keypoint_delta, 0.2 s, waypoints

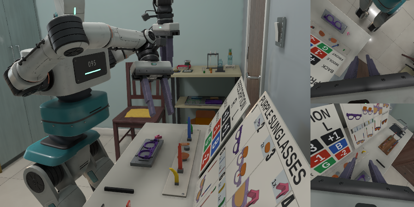R 5 256 749, 17 78 -60, -90 -12 -41, 50. L 41 167 1095, 0 100 0, -53 0 85, 29. Base. Camera 438, -2 29 96, 100 6 0

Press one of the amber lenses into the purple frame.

R521518521486509505481513518 L500500500 B500500500
